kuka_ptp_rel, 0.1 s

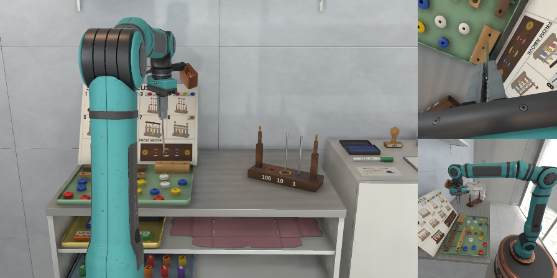R joints -12 6 93 0 82 49, 701 142 207, 0 0 -100, 60 80 0, 5. Camera -658 -412 599, 91 27 -31, 28 -96 0

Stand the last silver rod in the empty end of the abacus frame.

PTP_REL {A1 1.94, A2 -0.15, A3 -0.01, A4 0.03, A5 0.26, A6 -3.52}
GRIP(0.0)
